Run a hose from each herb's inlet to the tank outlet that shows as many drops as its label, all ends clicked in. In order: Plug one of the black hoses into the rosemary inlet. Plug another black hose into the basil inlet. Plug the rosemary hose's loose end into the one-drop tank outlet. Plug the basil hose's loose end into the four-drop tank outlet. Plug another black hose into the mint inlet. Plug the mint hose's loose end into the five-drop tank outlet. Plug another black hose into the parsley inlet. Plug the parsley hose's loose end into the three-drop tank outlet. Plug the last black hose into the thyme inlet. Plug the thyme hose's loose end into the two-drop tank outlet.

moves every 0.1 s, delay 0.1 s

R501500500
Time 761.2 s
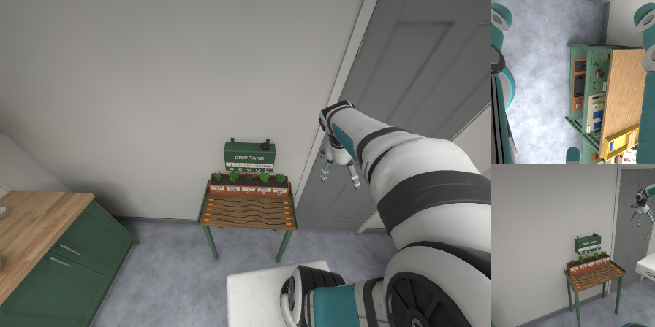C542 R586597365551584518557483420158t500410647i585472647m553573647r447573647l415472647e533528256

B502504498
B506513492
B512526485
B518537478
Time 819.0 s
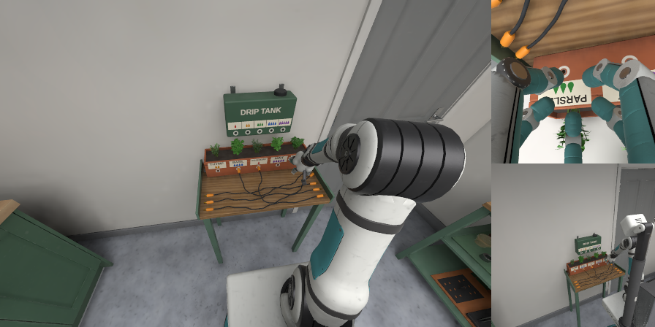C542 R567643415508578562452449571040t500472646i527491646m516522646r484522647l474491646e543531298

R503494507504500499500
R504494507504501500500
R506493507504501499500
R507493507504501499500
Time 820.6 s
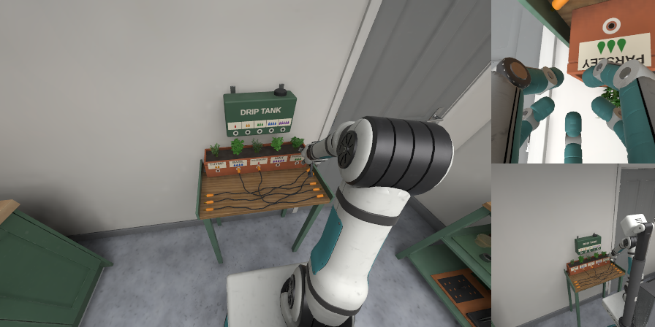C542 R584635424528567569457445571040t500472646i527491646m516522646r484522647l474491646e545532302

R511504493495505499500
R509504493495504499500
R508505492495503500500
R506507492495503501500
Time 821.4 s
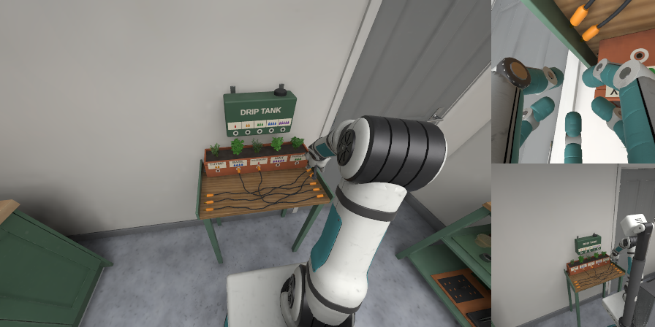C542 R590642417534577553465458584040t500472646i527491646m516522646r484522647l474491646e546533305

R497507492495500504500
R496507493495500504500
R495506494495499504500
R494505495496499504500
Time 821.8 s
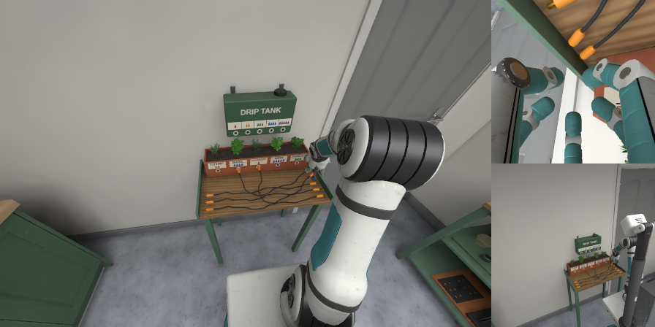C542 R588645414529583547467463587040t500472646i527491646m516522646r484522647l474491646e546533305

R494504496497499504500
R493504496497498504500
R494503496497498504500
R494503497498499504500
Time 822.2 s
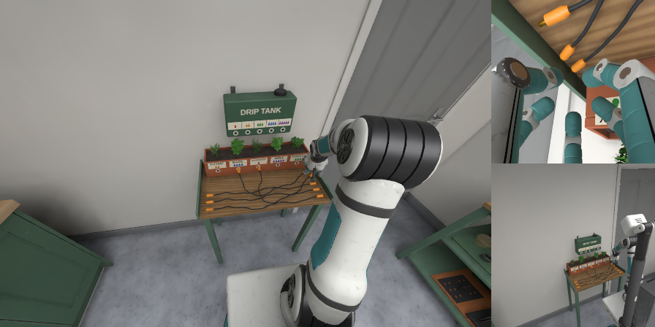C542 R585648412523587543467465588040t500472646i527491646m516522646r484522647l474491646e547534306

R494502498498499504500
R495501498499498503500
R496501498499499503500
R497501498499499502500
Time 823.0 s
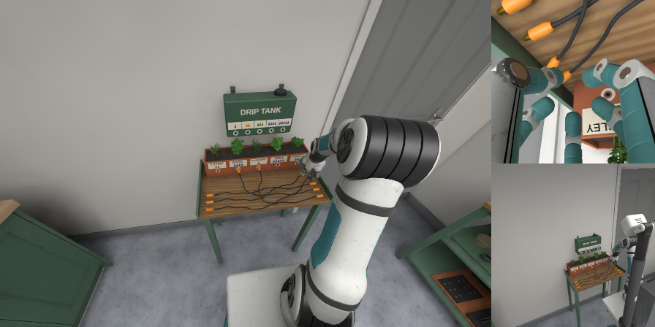C542 R581649412516590541467466588040t500472646i527491646m516522646r484522647l474491646e547534306

hold
R504501502498501502500
R509503505495503503500
R513506508492505505500
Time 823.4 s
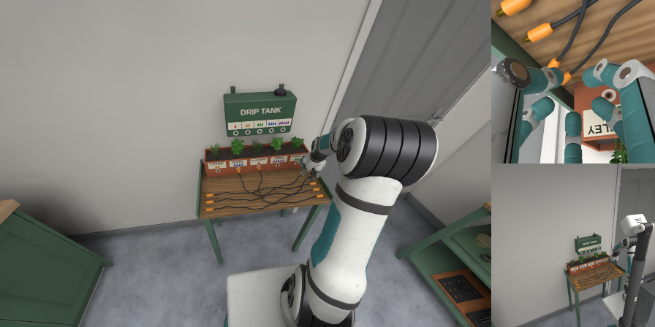C542 R583650413514592537470468590040t500472646i527491646m516522646r484522647l474491646e549535309

R515509510490507507500
R515512511489508507500
R514513511489507507500
R512514511489507507500
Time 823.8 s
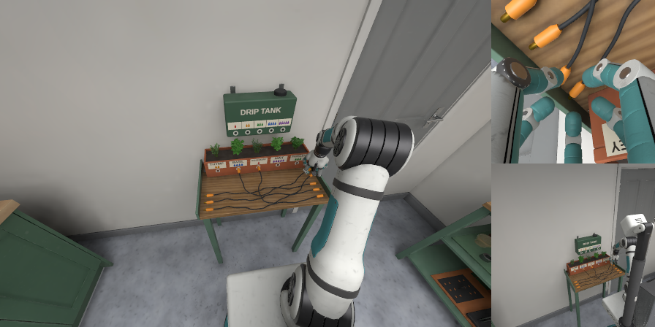C542 R589656417507598520483481597040t500472646i527491646m516522646r484522647l474491646e554544321

R511514511490507507500
R508512509492506505500
R505509505494505504500
R502504502
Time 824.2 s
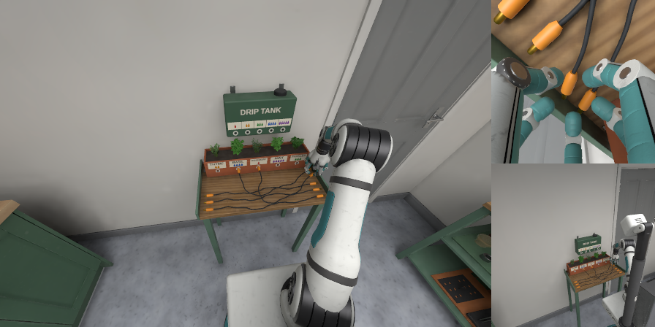C542 R592661421499600507493493600040t500472646i527491646m516522646r484522647l474491646e560553331

hold
hold
hold
hold
hold
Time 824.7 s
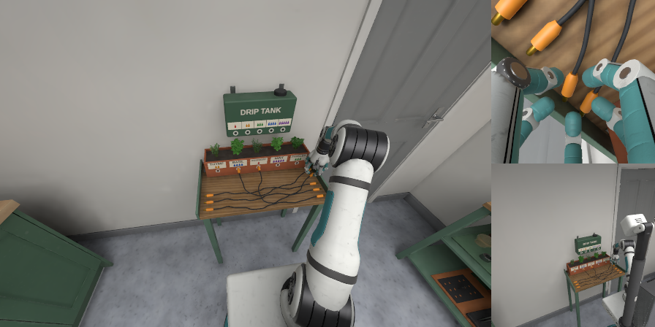C542 R592662421499600506494494600040t500472646i527491646m516522646r484522647l474491646e560554332

R499499499
hold
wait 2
R495510499507500497500
R490519499513500494500
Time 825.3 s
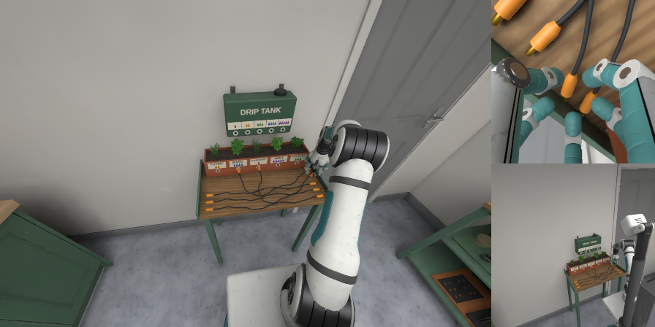C542 R592662421500600508494492599040t500472646i527491646m516522646r484522647l474491646e559553331

R492518498509500495500
R497514499
R500512500
R500508499t500501500i499500500m499499500r501498499l501500500
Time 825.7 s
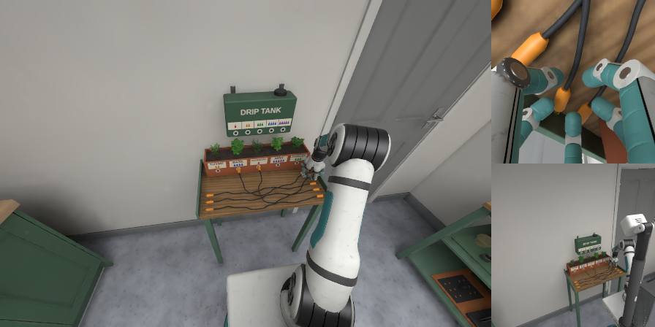C542 R590670422505598518493482598040t500472646i527491646m516522646r484523647l474491646e558552331

R500503498500500503500t500504500i496501500m497496500r503495499l504502500
R500501499500500506500
R501501499499500507500t500504500i496502500m497496500r503496500l504502500
R501501499499500506500t500504500i496502500m497496500r502497500l504501500
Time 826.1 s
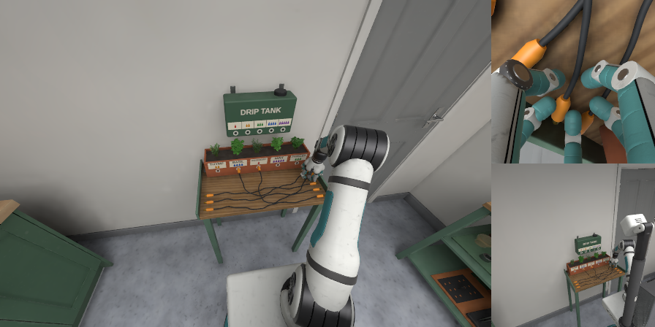C542 R589672422500598518494482598032t500475646i524492646m514519647r486519646l477492646e560554332

R500502499497500505500t500504500i496502500m497496500r502497500l499500500
R500503500495500503500t500504500i496501500m497496500r502496500
R499505500495500500500t500504500i495501500m497496500r502495500
R499505500496499498500t500504500i495501500m497496500r502495500l497500501
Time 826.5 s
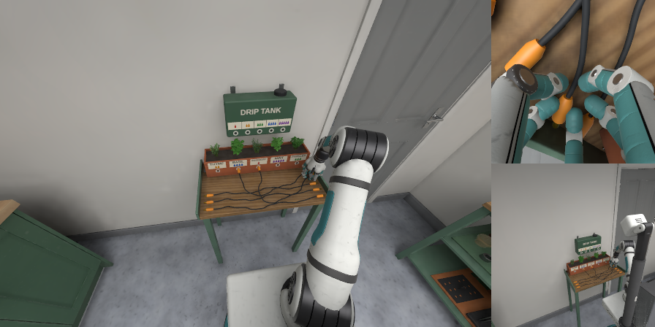C542 R590673422495599513495487599024t500480646i520494646m511515647r489518647l479492646e561556334

R500505499495499497500t500504500i495501500m497496500r502494500
R500505499495500497500t500504501i495502500m497496500
Rt500504500i494502499m497496499r502493499
Rt500505500m496495499r503492498
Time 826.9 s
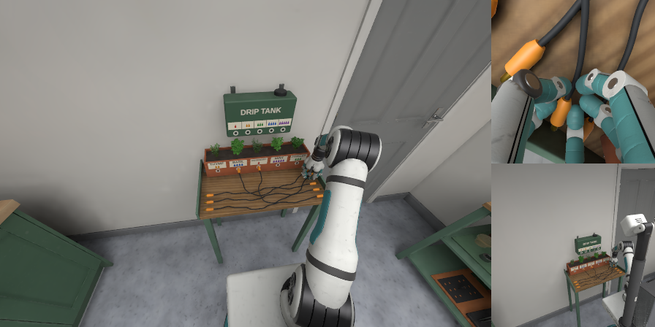C542 R589673422499600507495493600016t500484647i517495647m508511647r491516648l477491647e560558336

Rt500506500i493502499m497496500
Ri498500499m497496500r503492498
Rt500501499m496495502r503491498
Rm496495501
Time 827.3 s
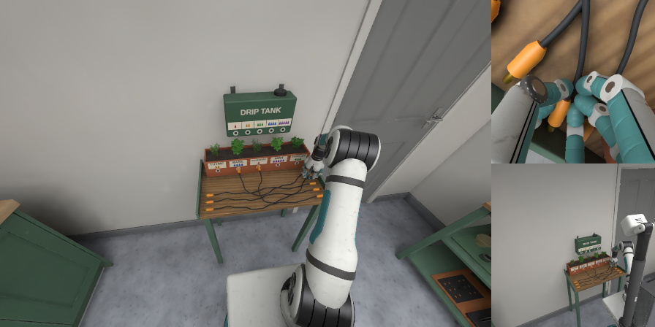C542 R589673422499600506495494600009t500487648i517497648m505506648r493514649l476491647e560558336

R500502500m495494500r504489500
R499499498r505490500
R498495496m496497498r505489498
R497492495r505489496
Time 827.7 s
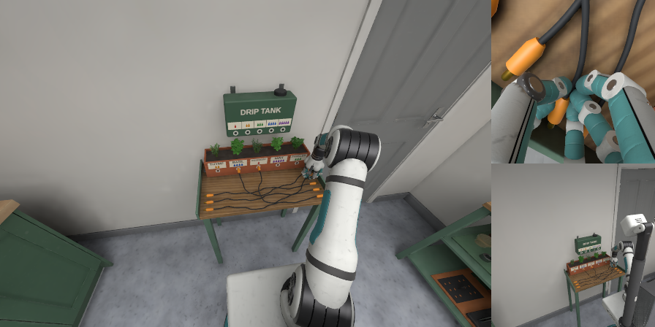C542 R589672422499600507495493600005t500484648i517495648m504502649r495511652l476490647e560557335

R496488495t500506497i494501497m496497498r505489494l505504498
R496487495t500509496i490503495m493494496r508485492l509505496
R497492497m493494495
R499497499
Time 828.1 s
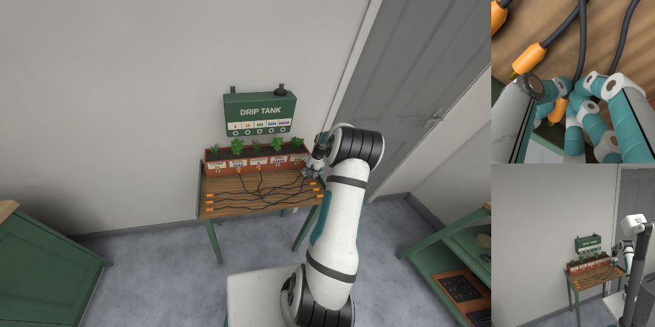C542 R588668420499600507494493600004t500484648i514496646m503501649r496509652l477490647e558554333

Rm493494495
Ri492502496
hold
R499496498500499500500
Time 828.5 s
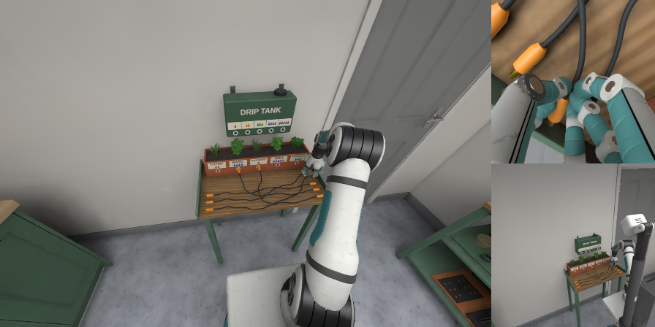C542 R587668420499600506494494600004t500484648i514496646m504502649r496510652l478491646e558554333

R497487495500497500500
R495476492501494499500
R491463488501492499500
R486456485500490499500
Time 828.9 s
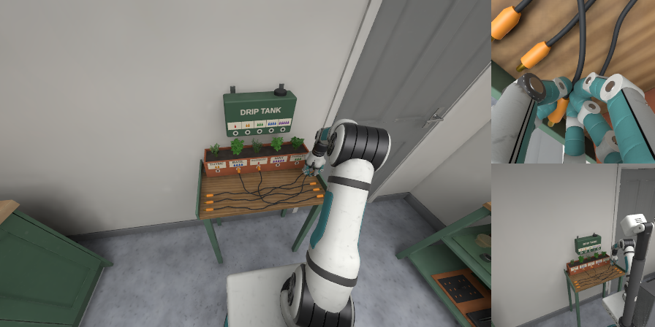C542 R585658417499600507486493599004t500484648i514496646m504502649r496510652l478491646e556548327

R481455485501489499500
R477458486501488499500
R473460486500488499500
R470463486500489499500
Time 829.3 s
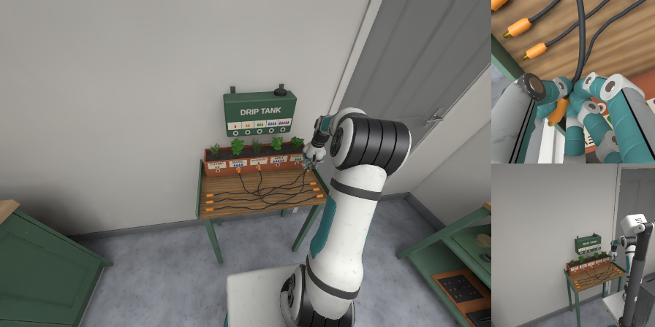C542 R575639411500600509468492595004t500484648i514496646m504502649r496510652l478491646e549538315

R467466486501489499500
R464468487501489499500
R461471488501489500500
R459475489501488500500
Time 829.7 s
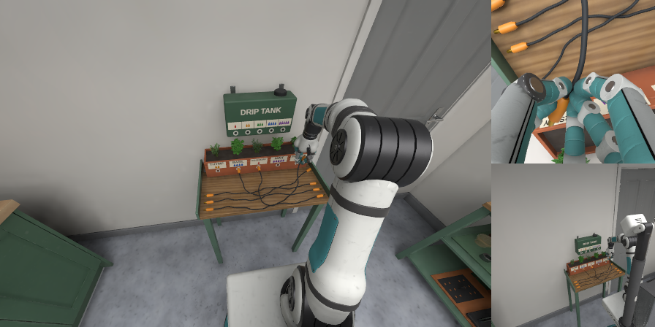C542 R559625406500599511453491588004t500484648i514496646m504502649r496510652l478491646e542532303

R457478489500488499500
R456480489500489499500
R455482490501489499500
R454484491501489500500
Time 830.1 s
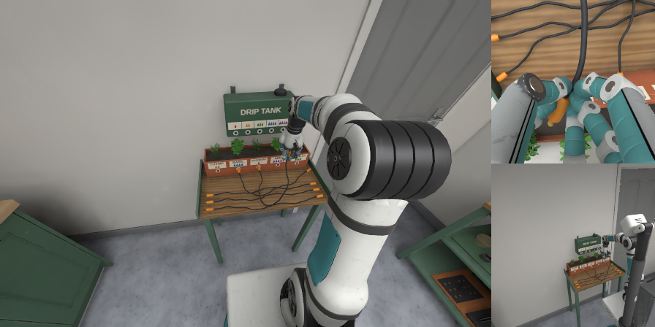C542 R536615401501599512436491576004t500484648i514496646m504502649r496510652l478491646e537529296

R454486492501489500500
R454487493501489500500
R453486495501488499500
R453487498501488499500
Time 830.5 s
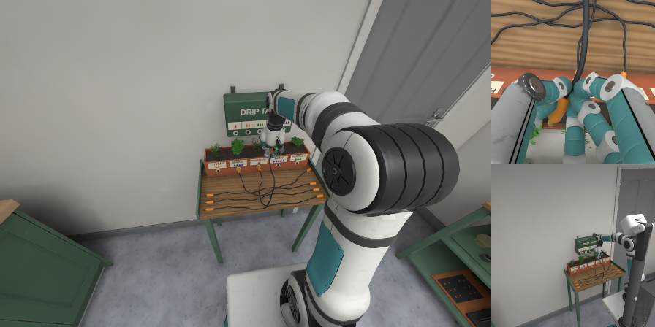C542 R515609399500599514423491563004t500484648i514496646m504502649r496510652l478491646e534529292

R453489501501489500500
R453490505501489500500
R455491512501489500500
R459494518501489500500
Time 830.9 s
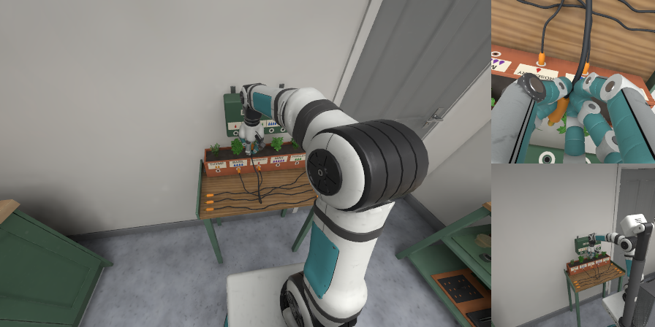C542 R497606403499599514415492551004t500484648i514496646m504502649r496510652l478491646e529530298

R468498525501489500500
R478501528501491500500
R489502524501494500500
R496502517501496500500
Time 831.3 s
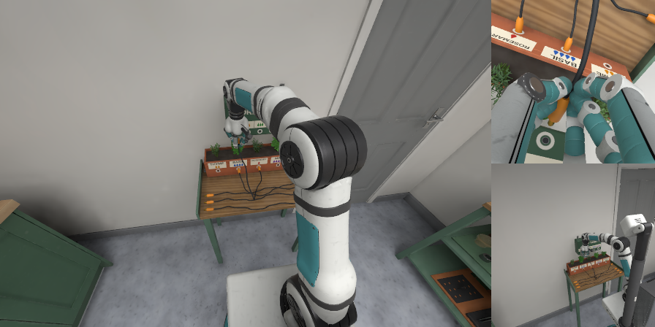C542 R486606414498599515408492539004t500484648i514496646m504502649r496510652l478491646e523536309

R500500508
R501500501500499500500
hold
R501499499
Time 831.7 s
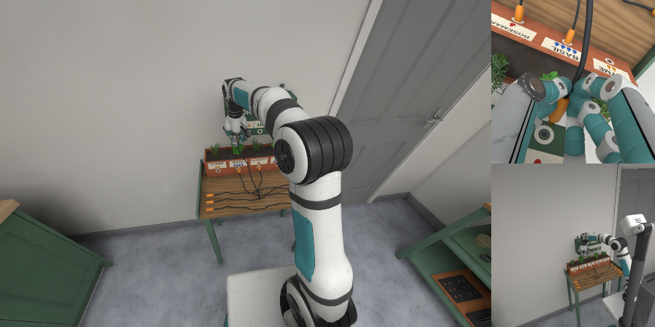C542 R485607416498599515407493537004t500484648i514496646m504502649r496510652l478491646e522537311

R501498501
R499497508497500500500
R499497514495499500500
R499498513
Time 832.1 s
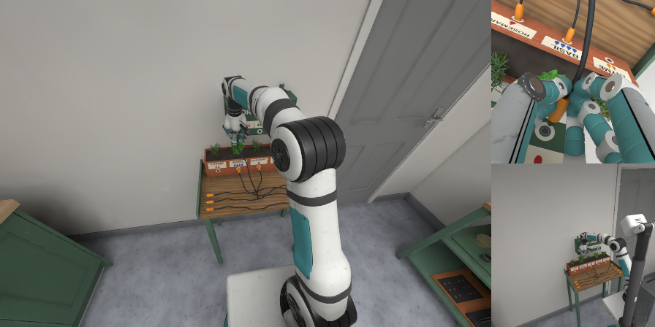C542 R484606420498599511407494537004t500484648i514496646m504502649r496510652l478491646e521540317

R500498508
R500497504
R500498503501500500500
R501499503505500500500
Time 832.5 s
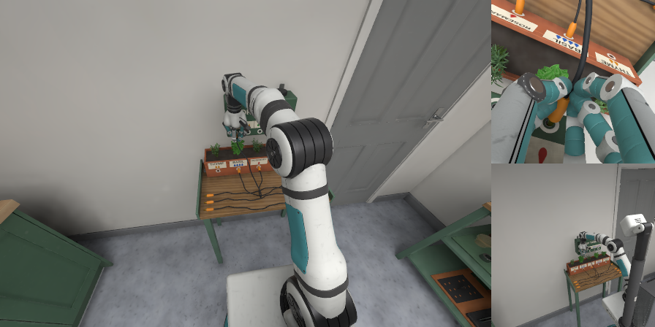C542 R484606423498599511407494536004t500484648i514496646m504502649r496510652l478491646e520542320

R501499502507500501500
Rt500508496i493501497m493494496r507486493
Ri492502496m493493495r508485492
hold
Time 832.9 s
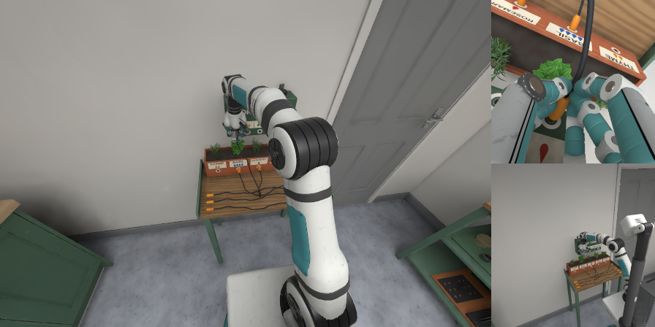C542 R484606423498599517407492536004t500484648i514496646m503501649r496510652l478490646e521540317

Rt500509495l507505497
hold
hold
R501499501509500501500l506505497
R501500502516500502500
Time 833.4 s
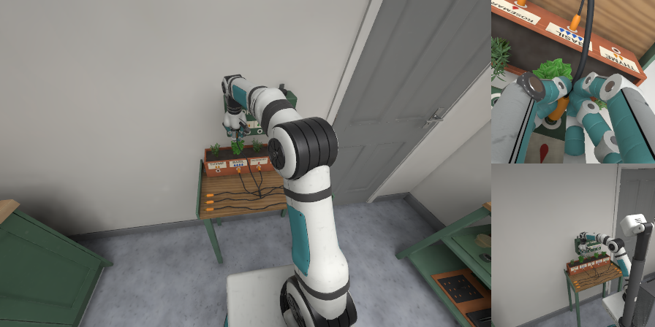C542 R484606424497598521407490536004t500484648i514496646m504501649r496509652l479490646e521539315

R500498504518500503500
R500499508518500503500t500510495i491503495m492492494r509484491l507506496
R499499509518500503500t500511494i490503494m491491493r510483490l508507495
R499498510518500503500t500512494i489504494m490490493r510482490l509507495
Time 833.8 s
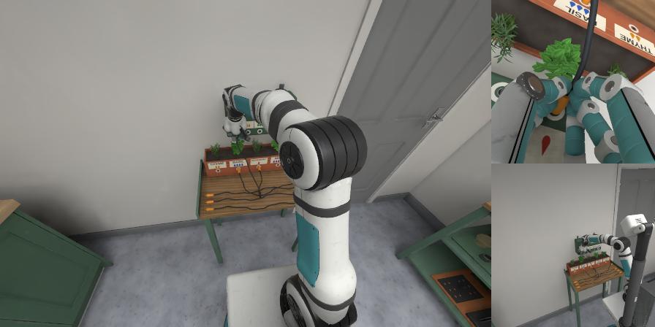C542 R483606426494589545408478532004t500483648i514495646m504500649r497509651l480489646e524533305

R498497513512500502500t500513494i487504493m489490492r510482489l509508495
R498498513t500512494i489504494m490492493r509484490l507506496
R498498513t500510496i492503496m492495496r507487493l503506499
R499498513t500510495l503507498
